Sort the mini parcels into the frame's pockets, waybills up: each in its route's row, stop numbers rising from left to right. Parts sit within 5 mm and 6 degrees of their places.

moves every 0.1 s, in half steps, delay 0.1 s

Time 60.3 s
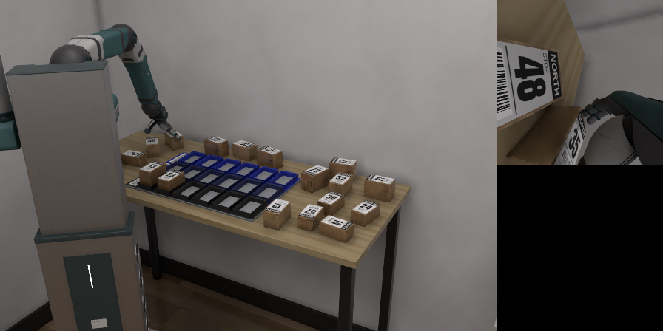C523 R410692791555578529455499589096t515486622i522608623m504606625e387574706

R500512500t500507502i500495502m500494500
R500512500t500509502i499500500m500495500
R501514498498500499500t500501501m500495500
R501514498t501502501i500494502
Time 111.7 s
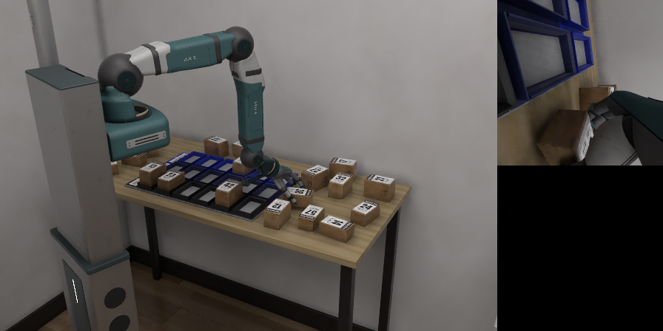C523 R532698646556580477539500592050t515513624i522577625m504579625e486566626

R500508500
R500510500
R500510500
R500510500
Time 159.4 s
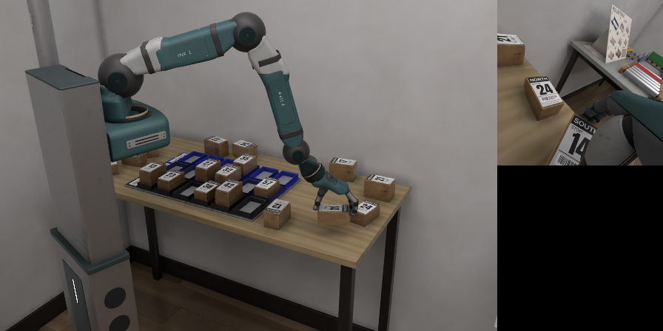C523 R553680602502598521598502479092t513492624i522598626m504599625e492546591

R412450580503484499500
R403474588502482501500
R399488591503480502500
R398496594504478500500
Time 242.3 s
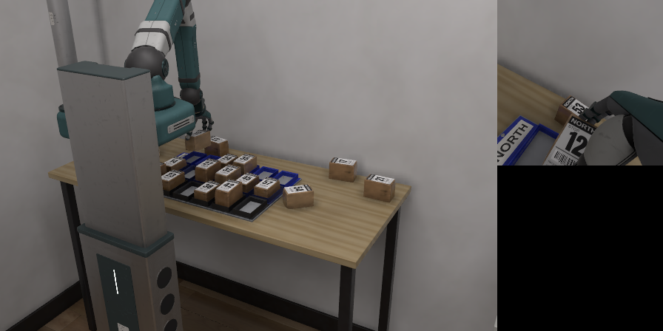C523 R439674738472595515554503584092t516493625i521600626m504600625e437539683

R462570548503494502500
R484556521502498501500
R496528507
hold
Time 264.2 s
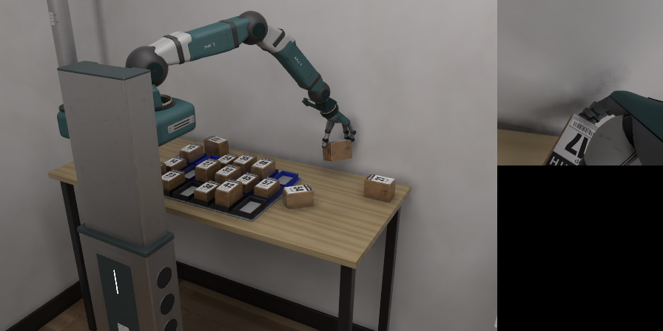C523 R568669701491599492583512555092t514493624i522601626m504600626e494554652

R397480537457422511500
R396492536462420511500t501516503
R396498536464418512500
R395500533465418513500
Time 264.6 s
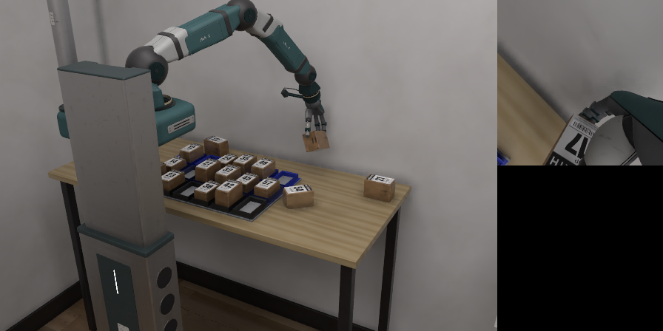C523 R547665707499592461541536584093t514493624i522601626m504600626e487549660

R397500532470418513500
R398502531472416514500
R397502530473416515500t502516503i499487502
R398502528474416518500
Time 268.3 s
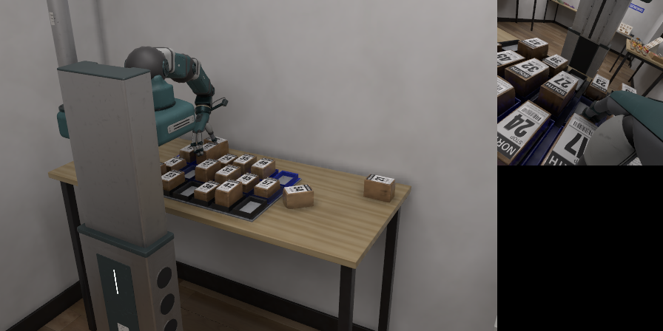C523 R452688733527595485448501415093t516492624i521600625m504600625e438601688

R500506500t500499500i500501500m500501500
R499498502t500497499i500503499m500503500
Rt500496499i500504499m500505500
R500498500
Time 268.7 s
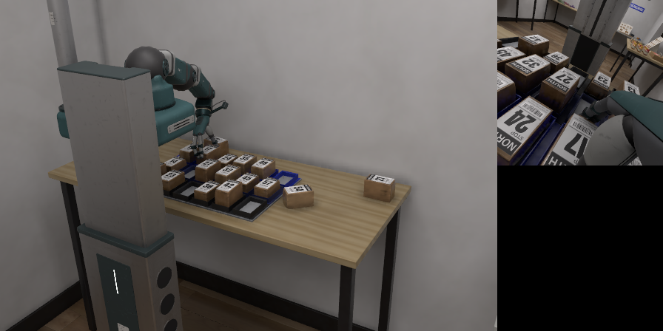C523 R452690733527595485448501415096t516489623i522603625m504602625e437603687

R500498500t500498500m500503500
Rm500502500
hold
R502496501
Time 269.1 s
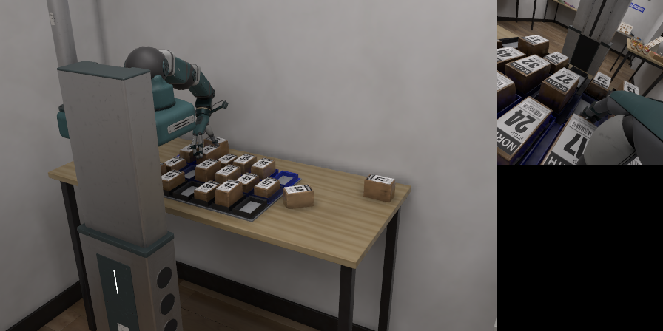C523 R452689733527595485448501415096t515487622i522606624m504606625e437602688

R505478498501504498500
R509456496502506497500
R528442486508522486500t500493497i500507496m500507496
R560444469514548471500
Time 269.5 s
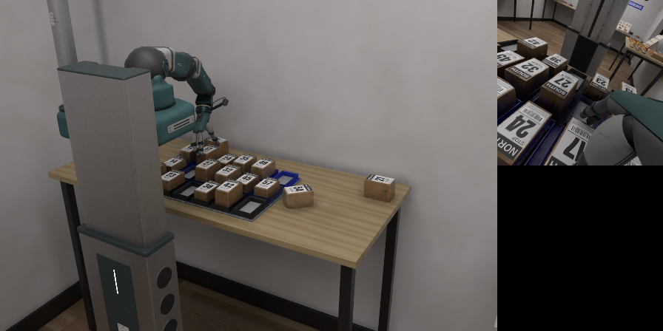C523 R453684733529595485445504416096t516487622i522606624m504607625e440585691

R587452454518572460500t500495497
R603468447520584456500
R607484447520592456500
R606494449518596460500
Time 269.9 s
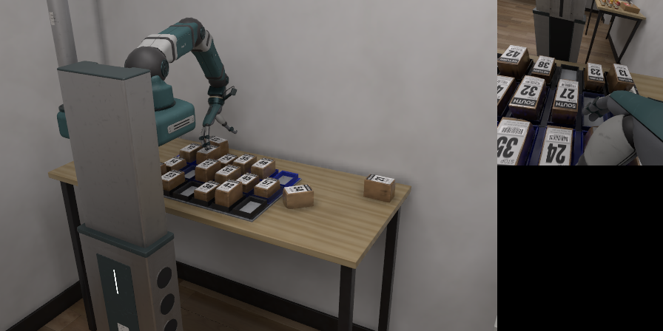C523 R472675724545586478416533456096t516481620i522613620m504614621e453562687

R606500449519596462500
R607500452519598465500
R607500452520600468500
R607500452519600469500
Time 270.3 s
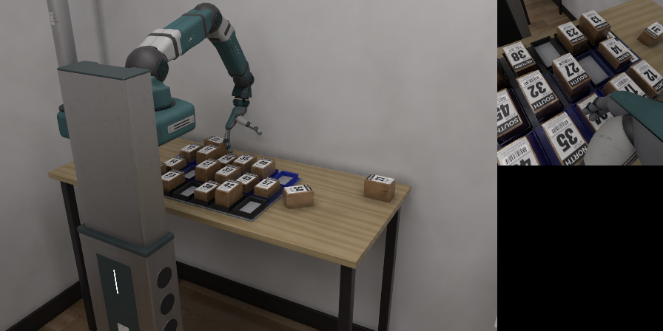C523 R494675713544578456421557523096t515481619i522613620m504614621e467553678

R609500453520600472500
R610498451521600475500
R610498449524600477500
R610498446525600480500
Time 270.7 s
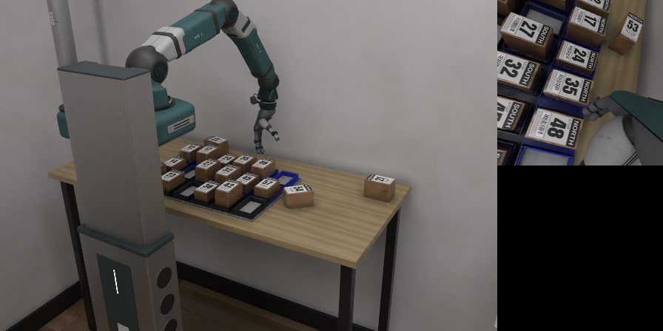C523 R516675702521579443470561573096t515481619i522613620m504614621e480549667

R610498446527600481500
R611498445529600482500
R613498441532600483500
R615498438535598483500
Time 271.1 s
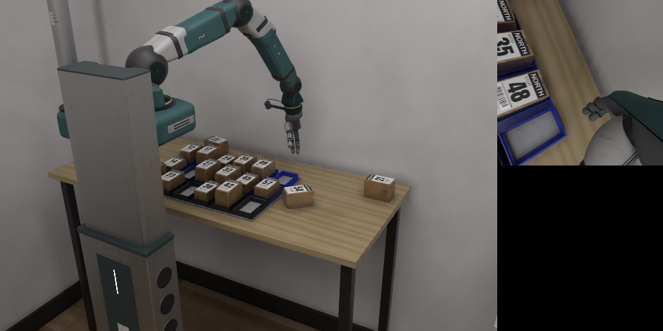C523 R538675691494589454536545582096t515481619i522613620m504614621e490547654

R613498437539596483500
R612500434542596482500
R610500433545594484500
R614500431550592484500
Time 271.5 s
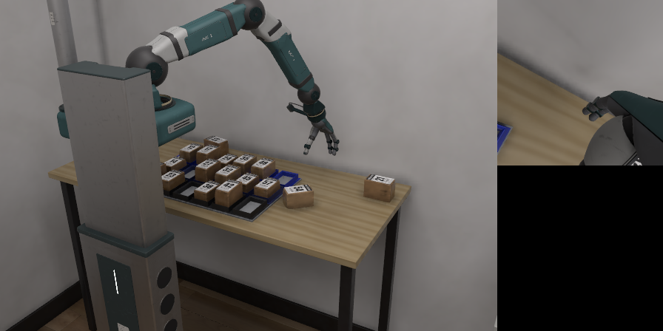C523 R560675680484598490587519546096t515481619i522613620m504614621e498549642

R615502429554590482500
R615508429558586482500
R615516429563582482500
R611530431563576480500
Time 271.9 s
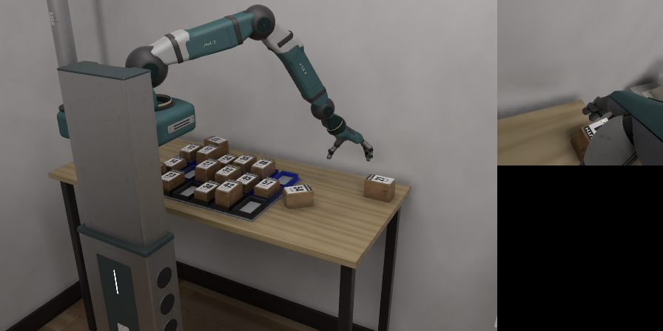C523 R585675668503594535599502488096t515481619i522613620m504614621e505558632

R598544438561564481500
R567556457543542485500
R536554476524522490500
R513532489509508496500
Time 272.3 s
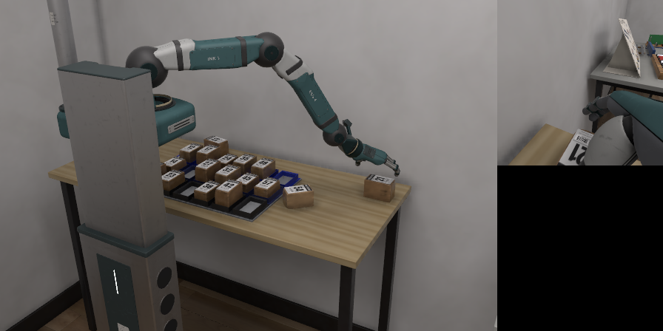C523 R603683658530575559587503451096t516481619i522613620m504614621e508577627

R503512495
hold
hold
R500502500
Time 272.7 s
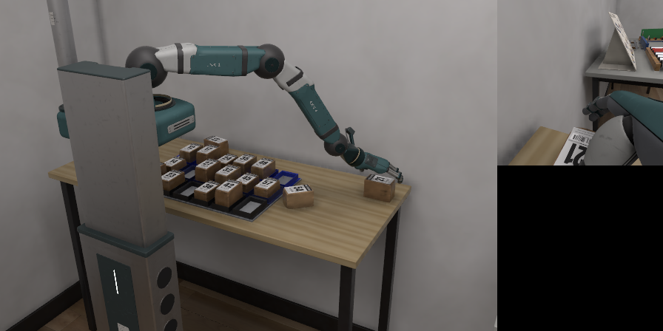C523 R604686657532573560586504449096t516481619i522613620m504614621e508579626

R500506500
R500508500
R500510500
R500510500t500505503i499495503m500494503
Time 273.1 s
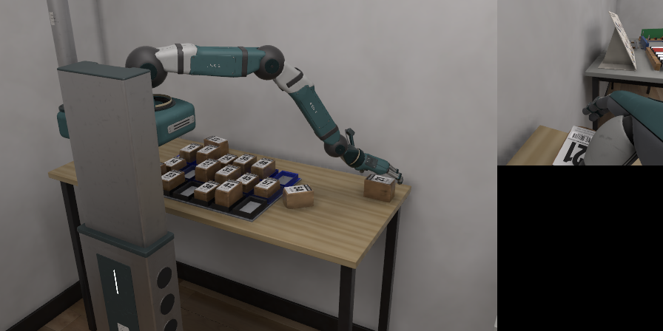C523 R604687657532573560586503449096t516481619i522613620m504614621e508581626

R500510500
R500510500t500505503i500494503m500495503
R500512500t500505502i500494502m500495501
R498512499t500506502i500495502m500495501
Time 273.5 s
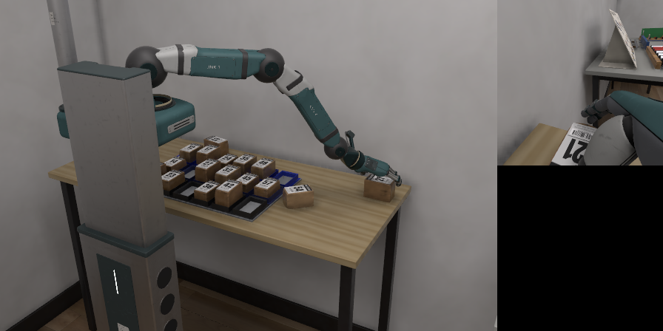C523 R604689657532573560586503450096t515485622i521607623m504608625e508583626

R498510499m500496500
R500510500m500494501
R500510500i500493500m500494500
R500508500t500505501i500494500m500495500
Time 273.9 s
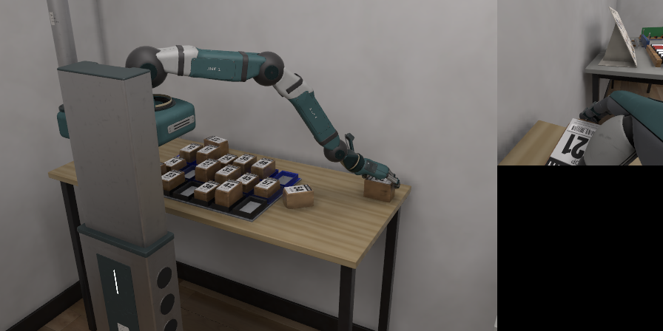C523 R604691657532573560586503450096t516490624i521603625m504601625e508585626

Ri500499500m499500500
Rt499513503i500498502m500499501
R500504500t499518503i500493503m500496501
Rt498519503i499489503m500494501
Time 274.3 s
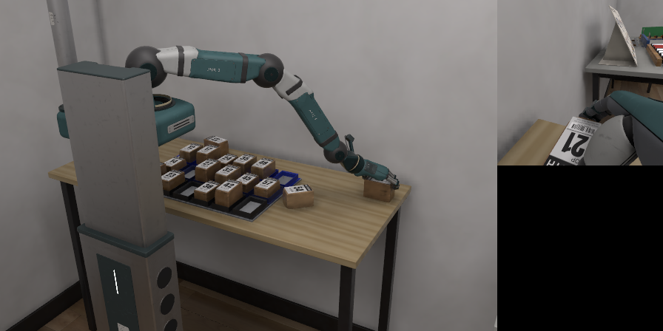C523 R604692657532573560586503450094t516492624i521602625m504601625e508586626

R500504500i499487503
Rm500494500
hold
R501506503494496503500i499489502
R504508505477482512500
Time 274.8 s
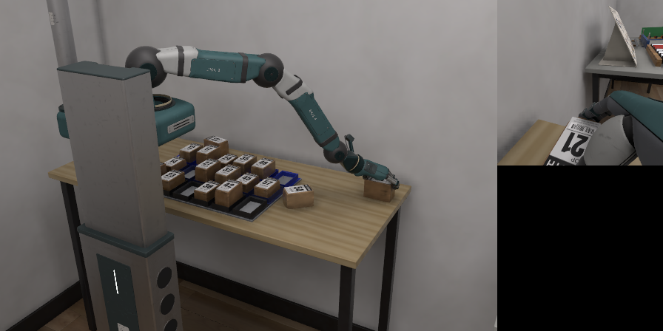C523 R604692657532573560586503450093t517493624i522601626m504600626e508586626

R505510507460468519500
R506508510452458521500
R503508511451452519500t495518502
R500508512454448513500
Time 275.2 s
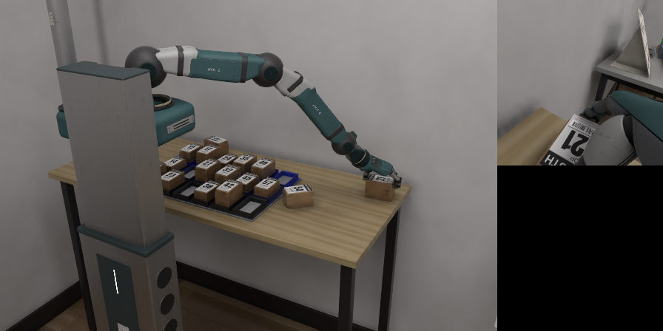C523 R605692658512590543595502469092t519493625i521601625m505600626e508586627

R499506511461454508500t493517502
R496500507478472506500
R495486504
R495460504
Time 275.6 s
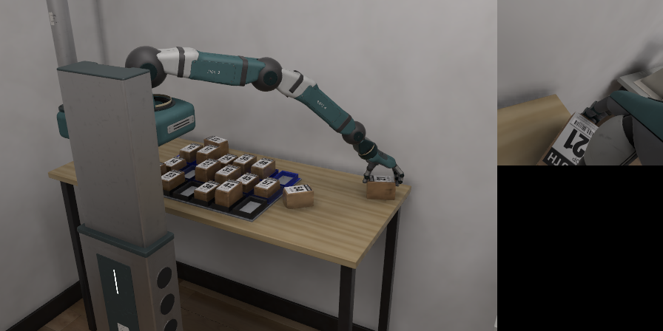C523 R605692658499597524600503493092t514494624i520602625m505601626e507587627

R490428506496494503500t501516502m500493500
R473400512488484505500
R445392520481470510500
R416408531472456514500t502516503
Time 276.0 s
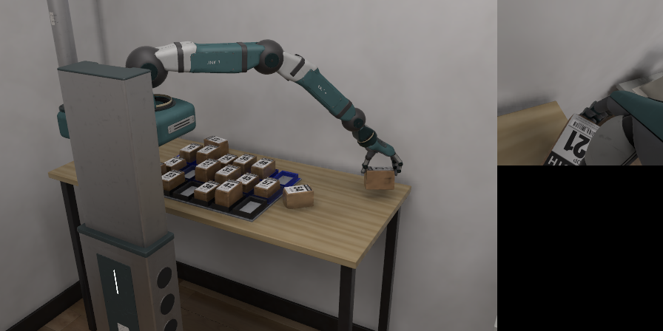C523 R601677659495598518600505500092t513494624i521601625m505600625e507566629

R395434540465442517500
R381464546462432520500
R375482548463426521500
R371494547465422522500
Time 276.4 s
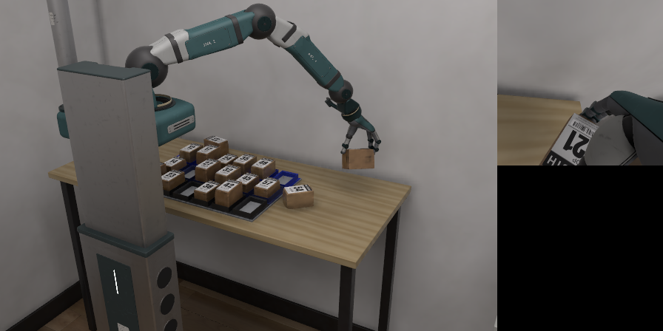C523 R578665666483598490590520538093t514493624i521601625m505600625e500547636

R371498547468420521500
R371500547470418522500t502517503
R374502547472418521500
R373502544475418520500
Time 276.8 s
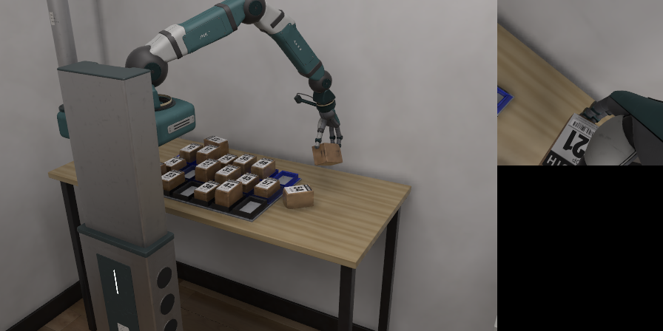C523 R553664674485590459554543573093t515493624i521601625m505600625e493541645

R374502542477418521500
R376502539478418522500
R378500538481418522500
R379500536483418523500
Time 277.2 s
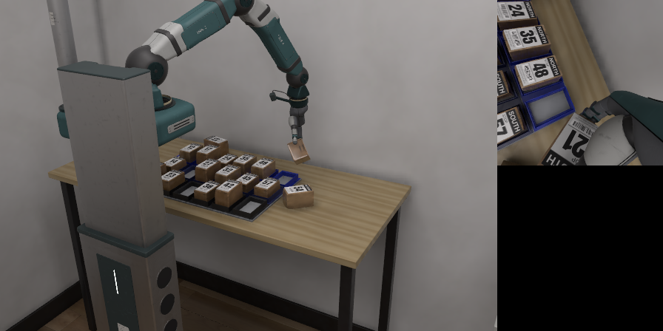C523 R528665681503581441500559581093t516493625i521601625m505600625e484537655

R381500533483418523500
R384500532485418524500
R387500531485416524500
R388502529485416526500
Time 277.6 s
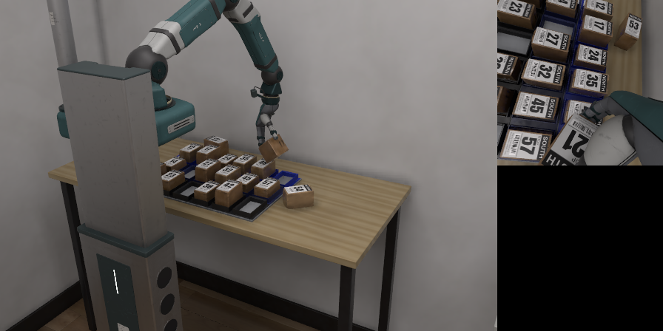C523 R505664688526577441449563559093t516493625i521601625m505600625e473536665

R389500528485418526500
R391500527485418526500
R395500524486420529500
R395500524485420531500
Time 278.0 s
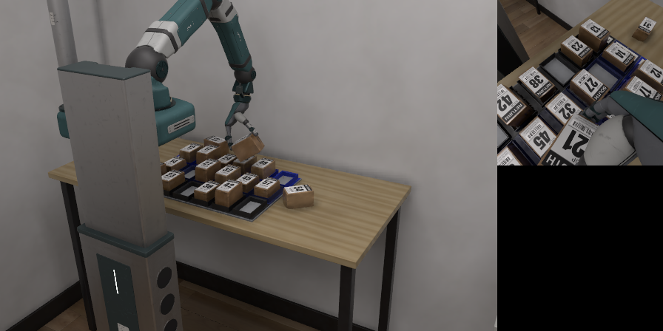C523 R482664695543578455416553512093t516493625i521601625m505600625e459537675

R395498524485420531500
R396500527484420532500
R396504527482422533500
R398512528482424533500
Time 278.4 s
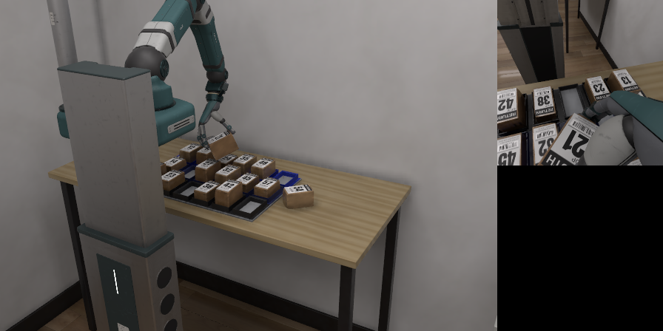C523 R460665701547584472416533457093t516493625i521601625m505600625e443541683

R402528528482428533500
R410556526482434533500
R429574520484450525500
R462576511492474514500
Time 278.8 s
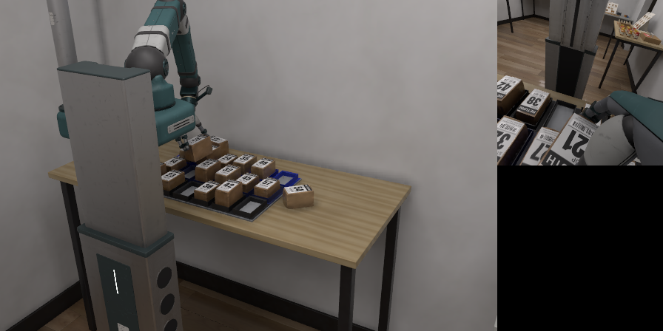C523 R439673707538591482444507418093t516493624i521601625m505600625e429556690

R490560501497492505500
R504532497
R504510500502500501500
hold
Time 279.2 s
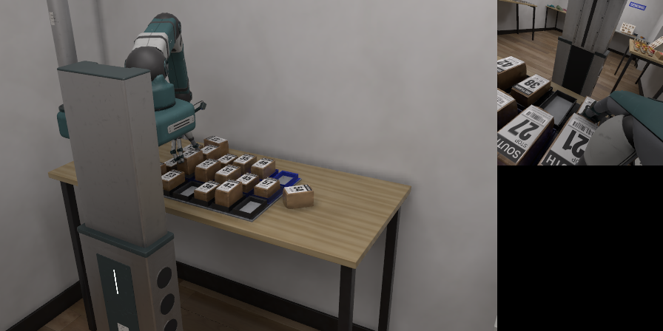C523 R437683707535592482449502414093t516493624i521601625m505600625e428564692

hold
R498498503502498501500
R496502507501496503500
R494512506
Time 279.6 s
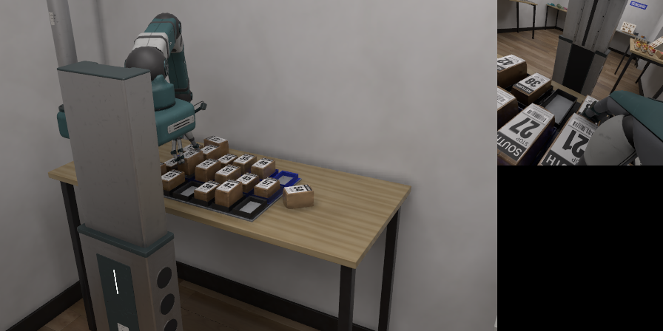C523 R436683708535592483450503413093t516493624i521601625m505600625e428564692

R496524503t501516503m499494501
R500530500
R501530498t501512502i499492502m500495500
Rt500504501i500497501m500498500
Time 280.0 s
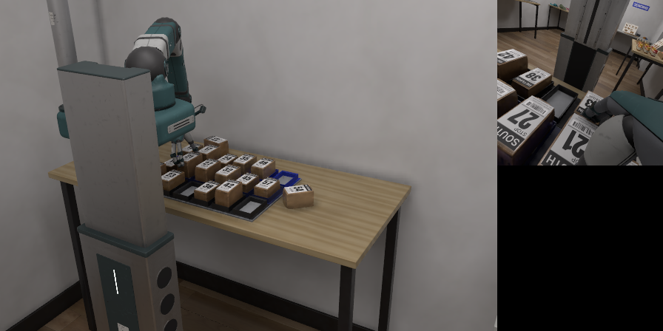C523 R436688709535592483451502413093t516492624i521601625m504600626e427569692

Rt500499500i500501500m501501500
Rt499498499i500503499m501504500
R500496500t500497499i500504499m500506500
Rm500504500
